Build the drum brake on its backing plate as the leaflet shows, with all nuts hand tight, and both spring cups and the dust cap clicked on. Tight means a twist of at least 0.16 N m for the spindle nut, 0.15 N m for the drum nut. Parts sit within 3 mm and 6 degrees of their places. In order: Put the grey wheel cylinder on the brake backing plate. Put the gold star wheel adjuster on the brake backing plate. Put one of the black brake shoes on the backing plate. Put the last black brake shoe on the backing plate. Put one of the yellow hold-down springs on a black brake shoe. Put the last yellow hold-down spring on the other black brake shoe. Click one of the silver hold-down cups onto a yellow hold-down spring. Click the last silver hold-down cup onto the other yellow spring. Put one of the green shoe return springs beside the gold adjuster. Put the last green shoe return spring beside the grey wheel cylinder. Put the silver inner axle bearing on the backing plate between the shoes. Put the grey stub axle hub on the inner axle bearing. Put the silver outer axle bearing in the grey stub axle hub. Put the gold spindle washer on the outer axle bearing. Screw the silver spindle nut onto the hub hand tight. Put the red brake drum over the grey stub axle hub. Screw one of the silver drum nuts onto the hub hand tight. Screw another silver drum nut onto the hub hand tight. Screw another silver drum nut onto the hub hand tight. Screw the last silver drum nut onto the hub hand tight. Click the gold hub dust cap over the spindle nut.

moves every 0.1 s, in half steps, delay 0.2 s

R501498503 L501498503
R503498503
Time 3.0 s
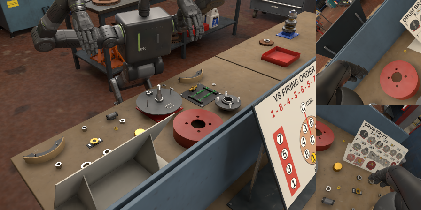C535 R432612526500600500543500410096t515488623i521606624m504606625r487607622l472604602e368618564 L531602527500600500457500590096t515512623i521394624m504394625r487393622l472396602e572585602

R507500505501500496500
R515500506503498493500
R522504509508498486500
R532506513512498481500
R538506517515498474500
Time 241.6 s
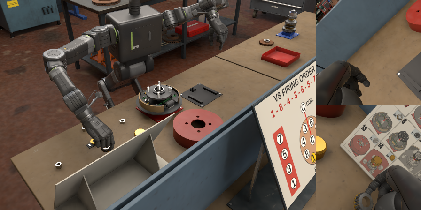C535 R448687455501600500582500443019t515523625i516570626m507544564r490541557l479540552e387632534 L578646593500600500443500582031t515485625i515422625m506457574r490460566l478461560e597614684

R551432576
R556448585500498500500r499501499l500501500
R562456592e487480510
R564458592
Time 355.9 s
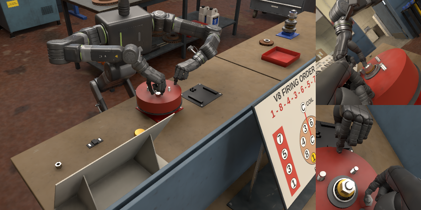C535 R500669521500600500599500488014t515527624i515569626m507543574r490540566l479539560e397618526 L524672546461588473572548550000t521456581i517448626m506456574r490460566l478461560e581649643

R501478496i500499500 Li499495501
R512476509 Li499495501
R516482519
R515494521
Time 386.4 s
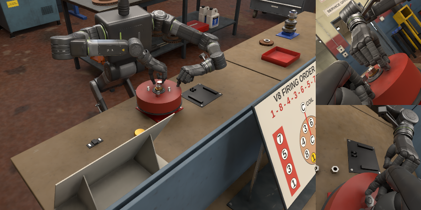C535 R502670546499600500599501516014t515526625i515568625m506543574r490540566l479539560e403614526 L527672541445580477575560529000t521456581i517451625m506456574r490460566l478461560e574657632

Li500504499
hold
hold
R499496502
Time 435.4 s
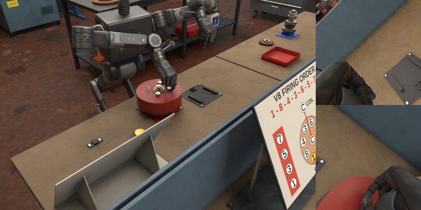C535 R515670532501600500557500418005t512533624i516562625m507545563r490543556l478541551e424605530 L563645593499600499443500582000t521456581i518452625m506456574r490460566l478461560e583619682

R496496505499532502500t513535483i507468484
R494496504499522502500
R494496504500516500500
R494496504502514501500
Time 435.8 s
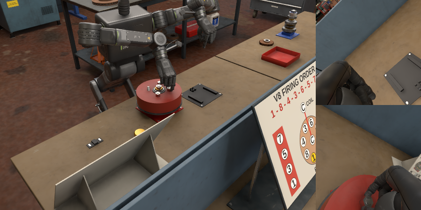C535 R515670532501600500536499407005t511534624i515563625m507545563r490543556l478541551e431602532 L563645593499600499443500582000t521456581i518452625m506456574r490460566l478461560e583619682

R494496504502514501500
R497498501498496499500
R497498503498492499500t516535483i507468484
R495496502
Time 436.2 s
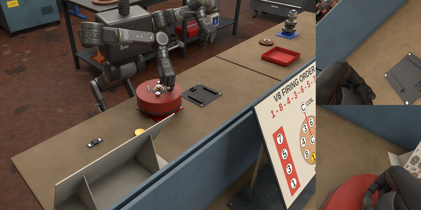C535 R515670532501600500528500404005t511534624i515563625m507545563r490543556l478541551e433602533 L563645593499600499443500582000t521456581i518452625m506456574r490460566l478461560e583619682

hold
hold
R497498501500500500500
hold
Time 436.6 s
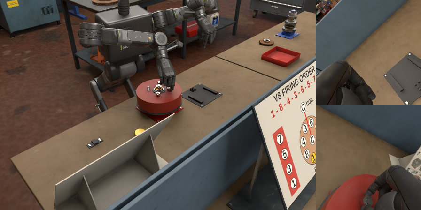C535 R515670532502600499532499405005t512533624i515562625m507545563r490543556l478541551e432603533 L562645593499600499443500582000t521456581i518452625m506456574r490460566l478461560e583619682

hold
hold
R497498501500500500500
Rt516536482
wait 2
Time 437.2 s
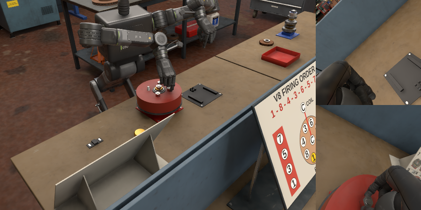C535 R515670532502600499533499406005t512533624i515562625m507545563r490543556l478541551e432603533 L562645593499600499443500582000t521456581i518452625m506456574r490460566l478461560e583619682

Rt514529488i505474489
Rt506512497i502490497
Rt500499500i500501500
Rt500499500i500501500
Rt500499500i499501500
Rt501498500i500501500
Rt501496500i500503500
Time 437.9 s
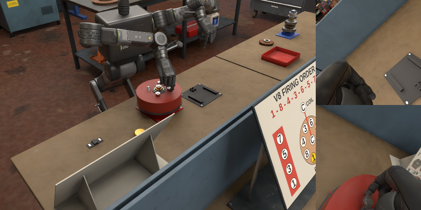C535 R515670532502600499533499406008t511531624i515565625m507545563r490543556l478541551e432603533 L562645593499600499443500582000t521456581i518452625m506456574r490460566l478461560e583619682

Ri500504499
Rt501497500i500502500m500500501r500499501l500500501
Rt502498500i499500500m500499506r500498503
Ri500498500m500498507r500497504l501498505
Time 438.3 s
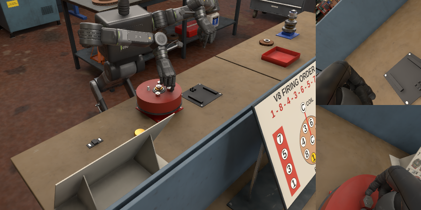C535 R515670532502600499533499406014t512527624i515568625m507545563r490543556l478541551e432603533 L562645593499600499443500582000t521456581i518452625m506456574r490460566l478461560e583619682

R497488501i500499500m500499507r500499506l500499503
R497480501500502500500t501500500m500499504r500499504l501497504
R497470501m500500502l501498503
R497468501m500500502r500500502l501499503
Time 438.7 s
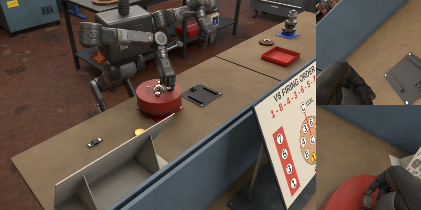C535 R515669532501600499533499406014t514526624i515568625m507543570r490541562l478540555e432603533 L562645593499600499443500582000t521456581i518452625m506456574r490460566l478461560e583619682

R496476500r500500502
Rm500501502r500500502
Rr500500502l500501501
hold
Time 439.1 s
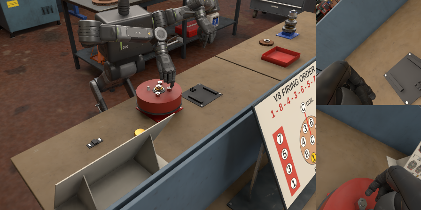C535 R515664532501600499532499405014t514526624i515568625m507542573r490540564l479538558e431600533 L562645593499600499443500582000t521456581i518452625m506456574r490460566l478461560e583619682

Rm499501501
R499490502500498500500t501496500i500504500
R500474506500492500500
R499464513500484500500
R499470519500472500500t500499500i500501500
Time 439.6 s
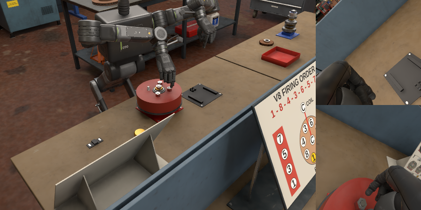C535 R515664533501600499533499406018t515524624i515570625m506544574r490540566l479539559e431600533 L562645593499600499443500582000t521456581i518452625m506456574r490460566l478461560e583619682

R499480523500464500500e477494497
R500488526500462500500e476498495
R500490526500462500500e478500496
R500492528500460500500
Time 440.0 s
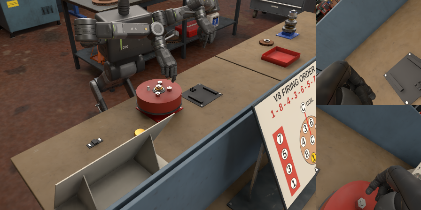C535 R515658536501600499551499414021t515522624i515571625m506544574r490540566l479539559e428599533 L562645593499600499443500582000t521456581i518452625m506456574r490460566l478461560e583619682

R500490528500460500500
R502488529500460500500
R500490528500462500500
R500490528502460501500
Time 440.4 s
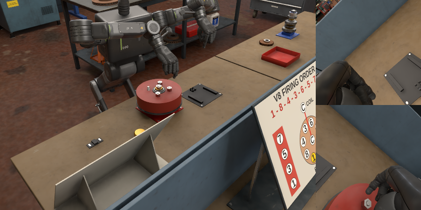C535 R516657542501600499572499431021t515522624i515571625m506544574r490540566l479539559e423599532 L562645593499600499443500582000t521456581i518452625m506456574r490460566l478461560e583619682

R500490528502460501500
R501490524501462498500e487508495
R500492526501462498500
R500494528500460500500
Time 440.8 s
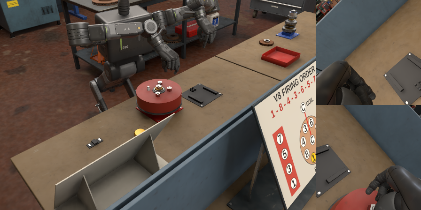C535 R517655547500600500588499453021t515522624i515571625m506544574r490540566l479539559e420602531 L562645593499600499443500582000t521456581i518452625m506456574r490460566l478461560e583619682

R500500528500460500500
R502506527500460500500
R500514526502462501500
R500518528502460501500
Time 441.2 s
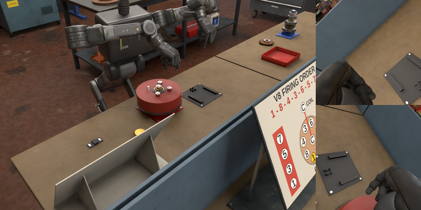C535 R517655552501600499598499478021t515522624i515571625m506544574r490540566l479539559e419604529 L562645593499600499443500582000t521456581i518452625m506456574r490460566l478461560e583619682

R500520528500460500500e503522493
R500520528501462498500
R502522529501462498500
R502522529500460500500
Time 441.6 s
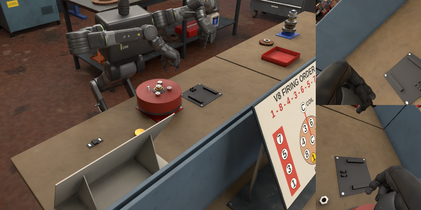C535 R518659558500600500600500505021t515522624i515571625m506544574r490540566l479539559e420609528 L562645593499600499443500582000t521456581i518452625m506456574r490460566l478461560e583619682

R502522529500460500500
R500522528500460500500
R500522528500462500500
R500520526500462500500
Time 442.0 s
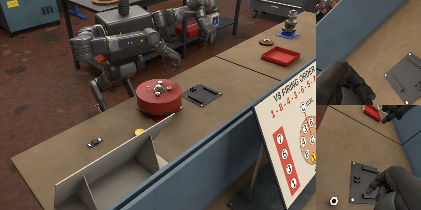C535 R519664563500600500595500532021t515522624i515571625m506544574r490540566l479539559e423615526 L562645593499600499443500582000t521456581i518452625m506456574r490460566l478461560e583619682

R500526528500460500500
R500538528502460501500e528538500
R499556523502466501500e525542501
R500578515500476500500e517550500
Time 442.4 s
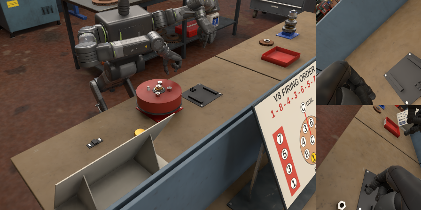C535 R519668568500600500585500553021t515522624i515571625m506544574r490540566l479539559e427622526 L562645593500600499443500582000t521456581i518452625m506456574r490460566l478461560e583619682

R498586510501486498500e511552500
R496574505
R497546501
R497522501
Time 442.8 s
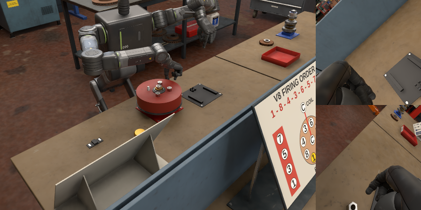C535 R519682572500600501573500568021t515522624i515571625m506544574r490540566l479539559e431631526 L562645593499600499443500582000t521456581i518452625m506456574r490460566l478461560e583619682

hold
hold
hold
R496514499497500501500
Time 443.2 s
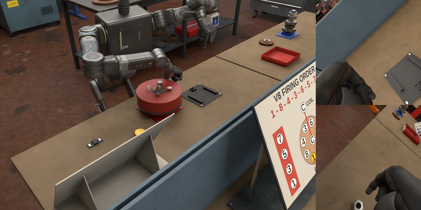C535 R519689572500600501573499568021t515522624i515571625m506544574r490540566l479539559e431635526 L562645593500600499443500582000t521456581i518452625m506456574r490460566l478461560e583619682

R494532498
R496540499
R498536499
R498520499
R497508501
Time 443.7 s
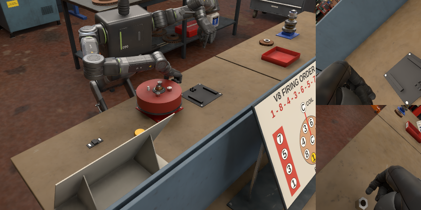C535 R519694572500600500573500568021t515522624i515571625m506544574r490540566l479539559e431638526 L562645593499600499443500582000t521456581i518452625m506456574r490460566l478461560e583619682

R497498501
hold
hold
Rt500505500i500496500
hold
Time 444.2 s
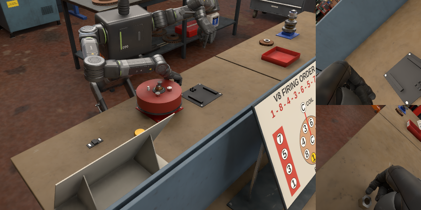C535 R519697572500600500573500568021t515522624i515571625m506544574r490540566l479539559e431640526 L562645593499600499443500582000t521456581i518452625m506456574r490460566l478461560e583619682

Rt500505500i500496500
Rt500504500i500495500
Rt500504500
Rt500504500i500495500
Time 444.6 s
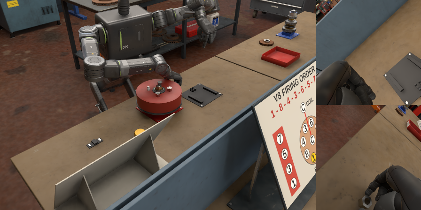C535 R519697572500600500573500568013t515527624i516568625m506544574r490540566l479539559e431640526 L562645593499600499443500582000t521456581i518452625m506456574r490460566l478461560e583619682

Rt500504500i500495500
Rt499500500i500499500
Rt500504498i500495498m500500499r500500499
Rt501509497i501491497m500500497r500500497l500500497
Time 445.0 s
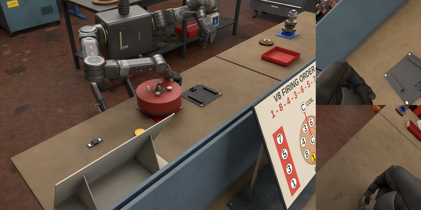C535 R519697572500600500573500568009t515531625i516564626m506544574r490540566l479539559e431640526 L562645593499600499443500582000t521456581i518452625m506456574r490460566l478461560e583619682

Rt501511497i501490497l501500497
Rm500500497r500500497
Rt501511497i501490497m500500497r500500497l501501498
Rm500500497l501500498
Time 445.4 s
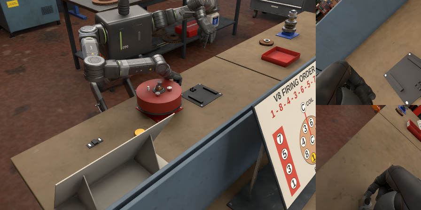C535 R519697571500600500573500568007t515531624i515563625m506544572r490540563l479539557e431640526 L562645593499600499443500582000t521456581i518452625m506456574r490460566l478461560e583619682

R497492501m500500497r500500497l500500498 L495500496499504502500
R497480501m500500497l500500498 L487502488499512504500
R497462501m500500497r500501497l500500498e499474497 L480506479496522505500
R496444500 L473510470493532506500
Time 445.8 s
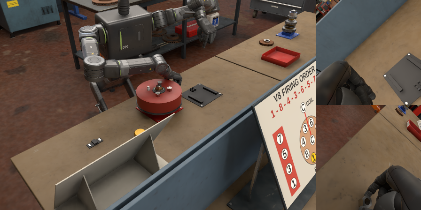C535 R519697572500600500573500568007t515531624i515563625m506544568r490540560l479540554e431639526 L562645592499600499445500583000t521456581i518452625m506456574r490460566l478461560e583619682

R487424499498496499500m500500497r500501498l500501498 L469514464493536508500
R475408499500490500500 L466514461493538508500
R452406496500482500500 L466514461490540509500
R429416495500472500500m500501499r499501499l500501499e449468493 L466514461488540508500
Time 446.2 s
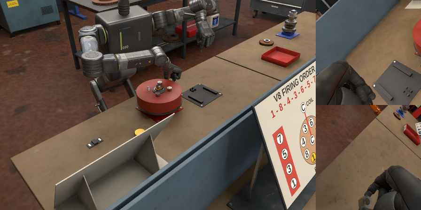C535 R518685571500600499572501569007t515531624i515563625m506544564r490541557l479540552e430634526 L557648586494600496464501593000t521456581i518452625m506456574r490460566l478461560e583621680

R415432492500466500500 L467514463488538508500
R410442483502462501500 L467514463489538506500
R417454465501460503500 L468514461489538506500
R433464441501460503500 L469514460487538506500
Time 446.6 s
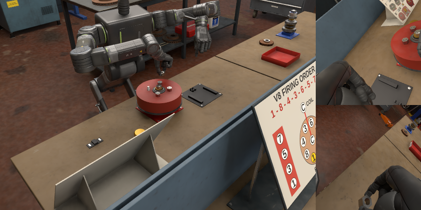C535 R504669570501600499558500582008t515531624i515563625m506545563r490542556l478541551e421627524 L551651578486599492490507599000t521456581i518452625m506456574r490460566l478461560e584623677

R453474419501462503500e479502498 L468514461486538507500
R470484402501464503500e496502499 L467516463484538507500e501518470
R480490393499466502500e513502501 L467514463484538507500e503516467
R487494392500466500500e525502501 L468514461483538504500
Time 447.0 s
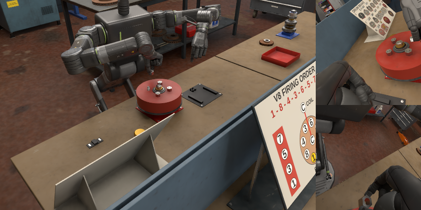C535 R492662557500600500534500594008t515531624i515563625m506545563r490542556l478541551e413628523 L544654570480597489517515597000t521456581i518452625m506456574r490460566l478461560e585627671

R488502407500472500500 L468514461483538504500
R493512432499480502500 L468514461483536504500
R494516461497488501500 L467514463483536504500
R496510483 L467516463481538503500
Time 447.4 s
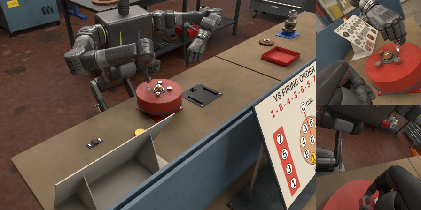C535 R490662538501600500514499599008t515531624i515563625m506545563r490542556l478541551e416629524 L538657562473595484541526588000t521456581i518452625m506456574r490460566l478461560e586630664

L467516463480538503500
L468514461480536503500
L468514461480536501500
L468516461480536501500
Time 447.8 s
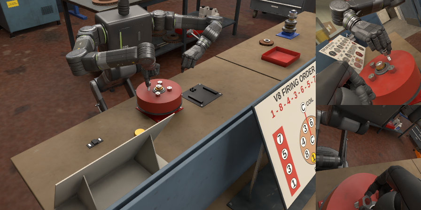C535 R489664534500600499510500599008t515531624i515563625m506545563r490542556l478541551e417630524 L532661554466592480560537570000t521456581i518452625m506456574r490460566l478461560e584638653

L470520467480532501500e479532444
L474526473482526501500
L481528482488518502500
L490526492
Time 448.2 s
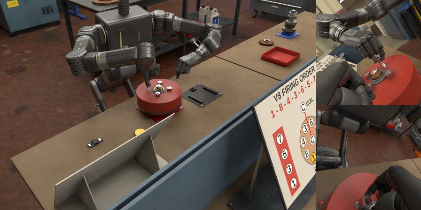C535 R489664534500600499511501599008t515531624i515563625m506545563r490542556l478541551e417630524 L526665546460589477574546549000t521456581i518452625m506456574r490460566l478461560e581646641

L498524499498502499500
L499524502
L499518502
R499498502 L499508502
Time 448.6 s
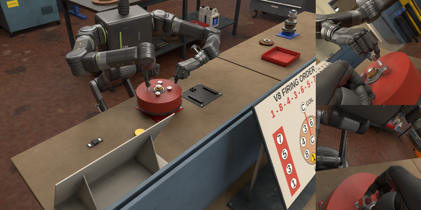C535 R489664534500600499511501599008t515531624i515563625m506545563r490542556l478541551e417630524 L524670544459588476577548543000t521456581i518452625m506456574r490460566l478461560e579650638

hold
L496500505500496500500
L495500507500494500500
L494500509500492500500i499501500
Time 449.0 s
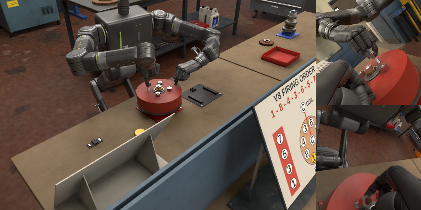C535 R489664534500600499511501599008t515531624i515563625m506545563r490542556l478541551e417630524 L524672544459588476577548543000t521456581i518452625m506456574r490460566l478461560e578652638

L494500509500492500500
L494500509500492500500
L495500507500494500500
Li500502499
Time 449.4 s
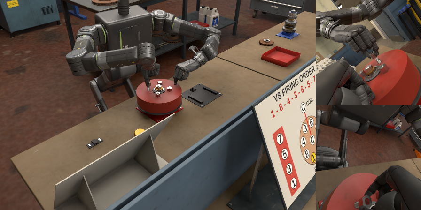C535 R489664534500600499511501599008t515531624i515563625m506545563r490542556l478541551e417630524 L523672545460588474574548547000t521456581i517452625m506456574r490460566l478461560e579651641

hold
Li500503499
hold
hold
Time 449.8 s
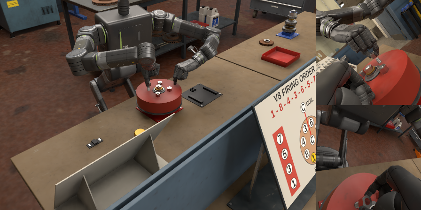C535 R489664534500600499511501599008t515531624i515563625m506545563r490542556l478541551e417630524 L523672546460588473573548549000t521456581i517451625m506456574r490460566l478461560e580651642

Rt500510497i502489497r500501499
hold
hold
R501496503
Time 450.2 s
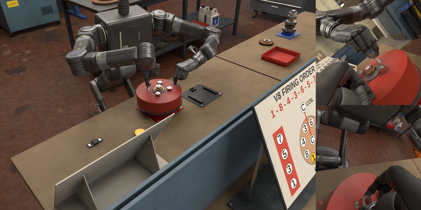C535 R489664534500600499511501599008t515531624i515563625m506545563r490542556l478541551e417630524 L523672546460588473573548549000t521456581i517452625m506456574r490460566l478461560e580651642

hold
R499498502
hold
hold
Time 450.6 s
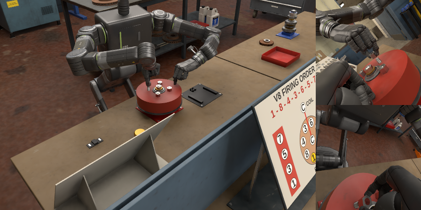C535 R490664534500600499511501599008t515531624i516563625m506545563r490543556l478541551e418629524 L523672546460588473573548549000t521456581i517452625m506456574r490460566l478461560e580651642

R499500502502500501500
R497502503504500500500
R497506503
R497508501
R499510502
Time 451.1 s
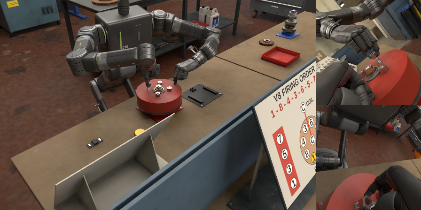C535 R489664534500600501511499599008t515531624i516563625m506545563r490543556l478541551e418630524 L523672546460588473573548549000t521456581i517452625m506456574r490460566l478461560e580651642

R499510502 Li500503499
R499510502
R499510502
R499510502
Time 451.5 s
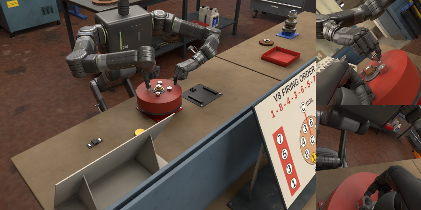C535 R489667534500600501511499599008t515531624i516563625m506545563r490543556l478541551e417631524 L523672546460588473573548549000t521456581i517452625m506456574r490460566l478461560e580651642

R499510502
R499510502
hold
Rt502510498i501490497 Li500502499
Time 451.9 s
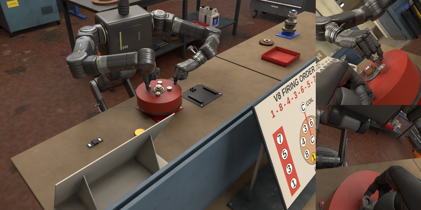C535 R489669534500600501511499599008t515531624i516562625m506545563r490543556l478541551e417633524 L523672546460588473573548549000t521456581i517452624m506456574r490460566l478461560e580651642

R499498502 L499498502
hold
hold
hold
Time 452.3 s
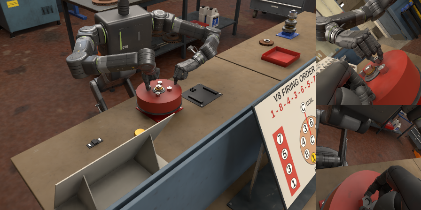C535 R489669534501600501511499599008t515531624i515562625m506545563r490543556l478541551e417633524 L523672546460588473573548549000t521456581i517454624m506456574r490460566l478461560e580651642

hold
Li500499500
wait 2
R499500502
hold
R499500502500504500500 Li499498501
R499500502500514500500
R499502502500520500500
R497502501500522500500
R497500501500524500500 Li499498500
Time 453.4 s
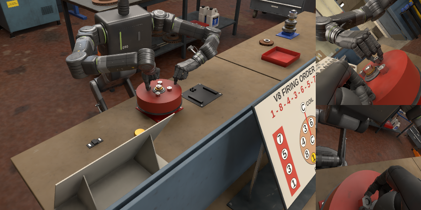C535 R490669534500600501514499599008t515531624i515562625m506545563r490543556l478541551e416633523 L523672546460588473573548549000t521456581i517453624m506456574r490460566l478461560e580651642

R499500502500528500500
R499500502500530500500
R499502502500532500500 Li499497501
R499502502500530500500
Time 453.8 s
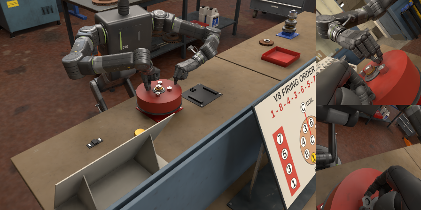C535 R490669534500600501530499595008t515531624i515562625m506545563r490543556l478541551e412634523 L523672546460588473573548549000t521456581i517453624m506456574r490460566l478461560e580651642

R499500502500526500500
R497500501500524500500
R497502501501524498500
R499502502501518498500
